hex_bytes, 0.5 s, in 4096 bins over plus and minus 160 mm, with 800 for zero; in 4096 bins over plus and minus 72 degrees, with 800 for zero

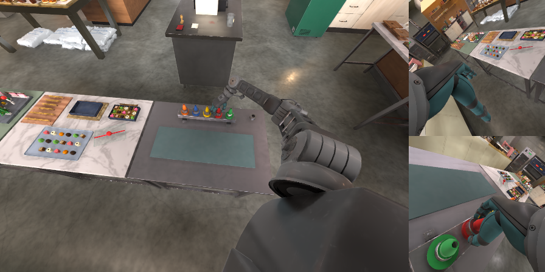R 96 740 582, 1 100 0, -91 1 -41, 48, tips 15 15 124, 23 78 125, 6 78 125, -10 40 66. L -487 382 -119, 0 100 0, 86 0 -50, 96, tips 15 12 123, 21 -106 124, 4 -106 125, -13 -107 122. Base. Head -60 62. Camera 819, 0 88 47, 100 0 0

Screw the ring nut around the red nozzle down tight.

7FF7FA7FD80080149C7F8800800800800800800800800800800800800800800800800800800000800800800800800800800800800800800800800800800800800
